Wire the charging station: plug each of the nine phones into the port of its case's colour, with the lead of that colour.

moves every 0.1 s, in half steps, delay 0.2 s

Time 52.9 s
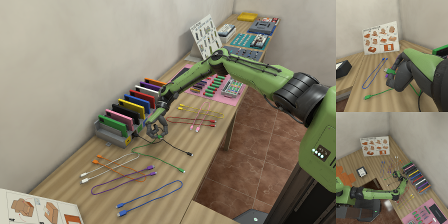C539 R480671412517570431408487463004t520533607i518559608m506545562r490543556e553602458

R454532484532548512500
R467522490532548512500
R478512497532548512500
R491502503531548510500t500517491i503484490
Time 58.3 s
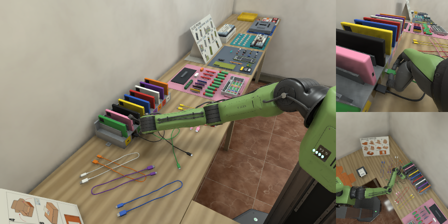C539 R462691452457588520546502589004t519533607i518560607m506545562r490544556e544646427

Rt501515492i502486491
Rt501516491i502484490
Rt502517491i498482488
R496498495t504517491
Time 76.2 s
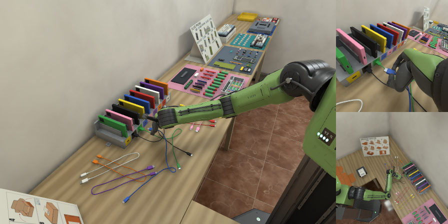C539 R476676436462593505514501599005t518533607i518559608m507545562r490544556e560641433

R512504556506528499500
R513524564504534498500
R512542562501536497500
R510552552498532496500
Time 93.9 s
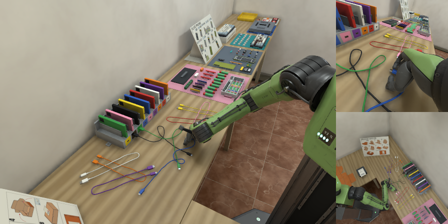C539 R516696439463592513534500594013t518527606i517567608m507544571r490540564e588641444

R504490498501500502500r500500501
R510480498502500505500
R525474491
R538472487
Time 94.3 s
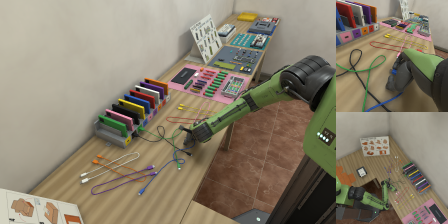C539 R517694439462591514533500594013t518527606i517567608m507543574r490540566e589640445

R544476485
R537482486
R523490492
hold
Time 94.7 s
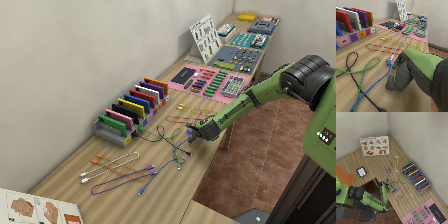C539 R524689436461591514533500594013t518527606i517567608m507543574r490540566e593637448

hold
hold
hold
hold
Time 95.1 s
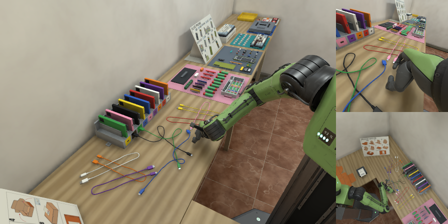C539 R526688436461591514534500594013t518527606i517567608m507543574r490540566e594636448

R499492498e500492500
R499478498e500478500
R500460500e498462501
R501448502e499452503
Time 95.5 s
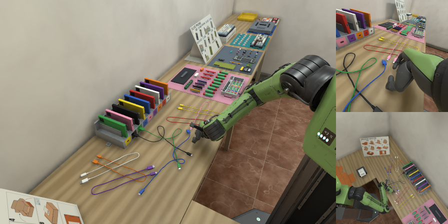C539 R526687435461591514534500594013t518527606i517567608m507543574r490540566e593635448

R501438502e497448503
R501444502e497450503
R498450501e498452501
R498454501e500454500
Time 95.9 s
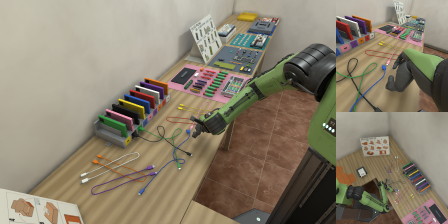C539 R526676435461591515534499594013t518527606i517567608m507543574r490540566e593624448

R500452500e500452500
R501456502e503454501
R501468502e504458498
R501484502
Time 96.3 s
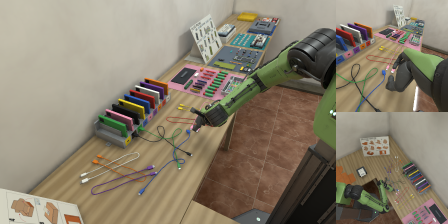C539 R526667435461591515533499594013t518527606i517567608m507543574r490540566e593614448

hold
hold
hold
hold
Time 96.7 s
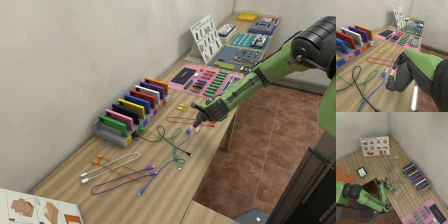C539 R526664436461591514534500594013t518527606i517567608m507543574r490540566e594611448

hold
B500500491
B500500475
B500500456
R503500501 B500500442
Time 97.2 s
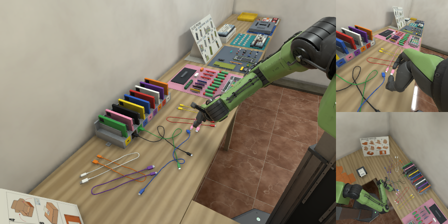C539 R527664437461591515535500594013t518527606i517567608m507543574r490540566e596611449

B500500434
R503500501 B500500433
B500500438
B500500450
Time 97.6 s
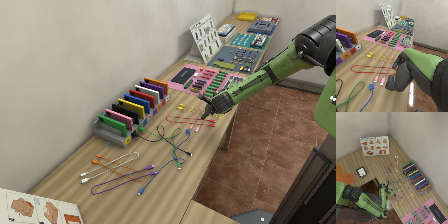C539 R542664452464591521550500587013t518527606i517567608m507543574r490540566e614611452

B500500466
B500500485
R496498498
hold
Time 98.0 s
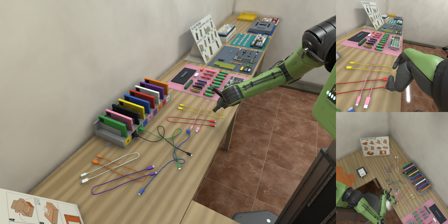C539 R556664462467591526561500579013t518527606i517567608m507543574r490540566e625611453

hold
hold
hold
R486508494497508505500
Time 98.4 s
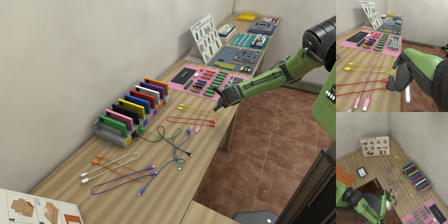C539 R556664462467591526561500580013t518527606i517567608m507543574r490540566e624611453

R471518486492516509500
R453530477488524513500
R442540471484532515500
R430550463481538514500
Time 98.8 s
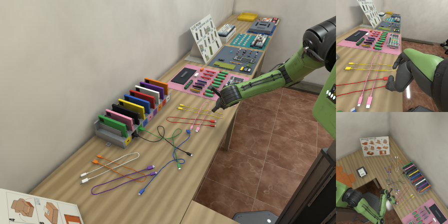C539 R552666460465590525566505575013t518527606i517567608m507543574r490540566e620618448

R422556457480540510500
R416558457480540504500
R417556458480540499500
R429548462483536493500
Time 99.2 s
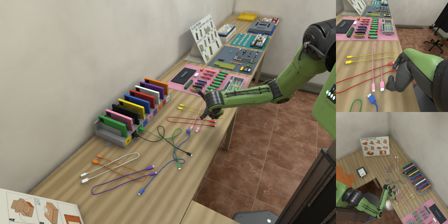C539 R535678452464591522585521549013t518527606i517567608m507543574r490540566e603630432

R442540468486530491500
R457530476491522490500
R471520483493514493500
R486510491496508496500
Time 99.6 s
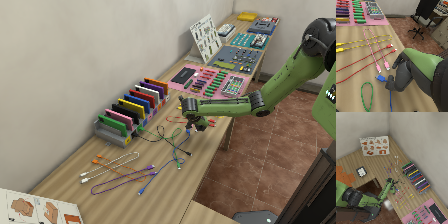C539 R524687445474594520594520529013t518527606i517567608m507543574r490540566e582631422

R495504497
hold
hold
hold
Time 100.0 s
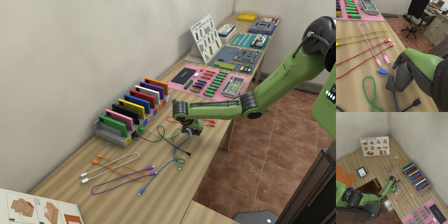C539 R521689444478596519596518523013t518527606i517567608m507543574r490540566e578630420

R497510508499500499500
R492518518
R490522522500500497500
R490522519
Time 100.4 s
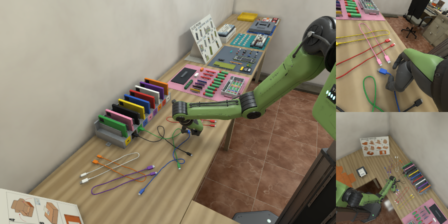C539 R520691445478596519596517523013t518527606i517567608m507543574r490540566e576629420

R493520517499500499500
R495516512
R498512507
R500510503500502500500
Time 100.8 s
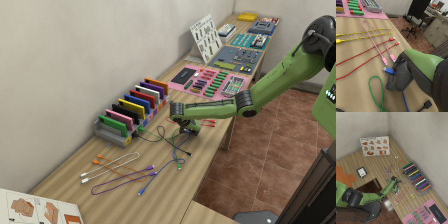C539 R519695449480596518596516523013t518527606i517567608m507543574r490540566e573628421

hold
R499502499
hold
hold
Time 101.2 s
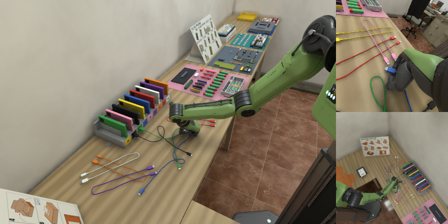C539 R518696449480596519596516522013t518527606i517567608m507543574r490540566e572627421

R501504499
R501506499
R500506500
hold
hold
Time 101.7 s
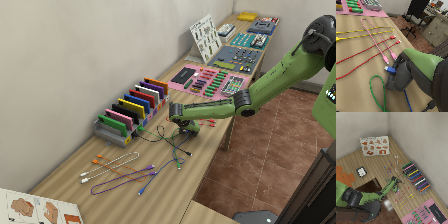C539 R519697449480596518596516522012t518527606i517566607m507543574r490540566e572627421

R499506499t500504500i500497501
R499508499t500505500i500496501
hold
Rt500503500i500496501
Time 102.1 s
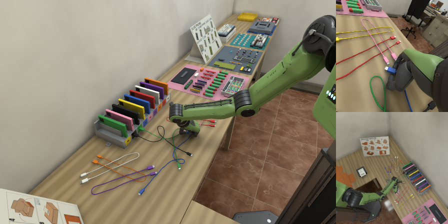C539 R519697449480596518596516522008t518530606i518564607m507543574r490540566e572627421

hold
Rt500502500i500497501
Rt500501498i500497499
Rt501510494i502489495m500500497r500500498
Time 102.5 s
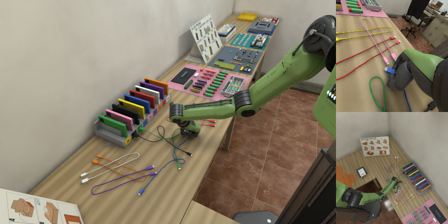C539 R519697449480596518596515522005t518533607i518562607m507543574r490540566e572627421

R496504498t502518489i504482489r500500497
R496502498t503519490i504482489m500500497
R497498500i504482490m500500497r500500497
R497490500t502517491i503484492m500500497r500500497
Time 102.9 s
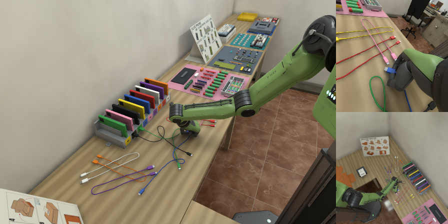C539 R519697449480596518596516522002t518534605i518559606m507543571r490540563e572627421

R500478500t502515492i503486493m500500497
R500470500503498500500t501511495i502490496m500500497r500500497
R500464500t500506497i501494498m500500497
R500464500503500500500t500503498i501496498m500500497r500501497
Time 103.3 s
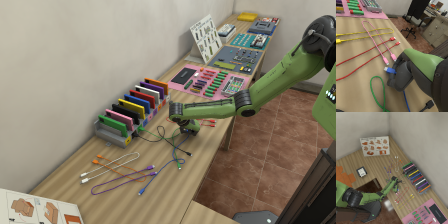C539 R518693449480596519596516523002t518534606i518559607m507543568r490540560e573628421

R500478500i500496498m500500497r500501497
R501492499t500503498i500497498m500501498
Rt500502499r500501499
Rm500501500
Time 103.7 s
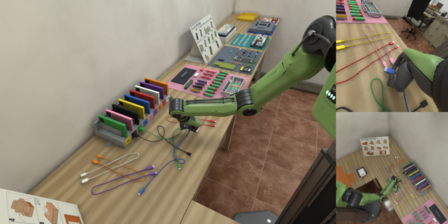C539 R518688449480596520596515523003t518534606i518560608m507543564r490541556e574628422

hold
R500500500
R505496503503496503500t500506497i501494497
R516488509504490507500t501507497i502493497
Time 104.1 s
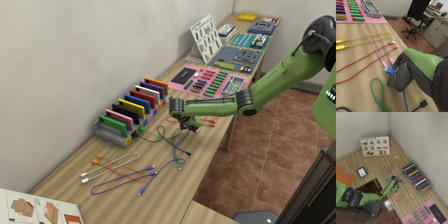C539 R519688449480596520596515523004t518533606i518560607m507544564r490542556e574628422

R537474521508480509500t501508496i502492496m500501499r500501500
R555460534512470508500t501508497
R565454555517466501500
R564454575519466491500t501510496i501490495
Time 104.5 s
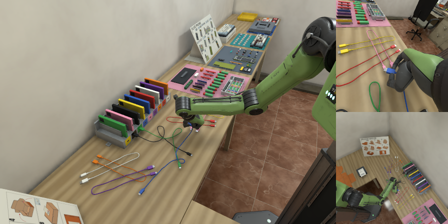C539 R525683453472593523591519536004t518534606i519559607m507545563r490543556e587630428

R551462591519470483500t501508497i500492496r500500499
R532474602518474481500i501492496
R515486604516476485500
R501496598513478491500
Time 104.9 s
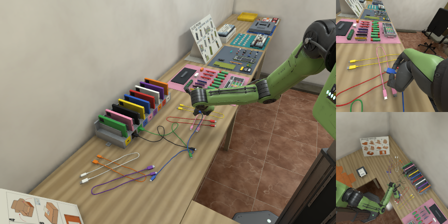C539 R535675471475592528582505557003t517534606i518559607m507545563r490543556e599624442

R494502580510480496500t501509496i501491496
R491504562507484502500t502511495i502490495
R492504539504488502500t502513494i502488494
R496502517t501508496i501492496m500500499
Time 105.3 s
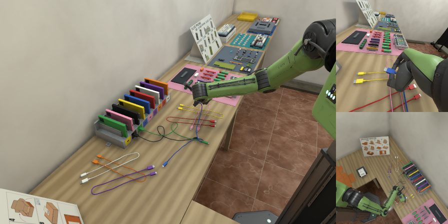C539 R534676488474591531573498569003t517534606i518559607m507545563r490543555e600618449

Rt501508497
R500498500
hold
hold
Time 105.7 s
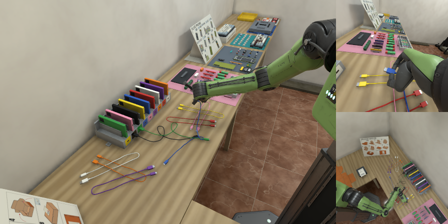C539 R534676491473591531571497570003t518534606i518559607m507545562r490543555e600617450

B502500504
B509500518
B518501537
R492500497 B527501554
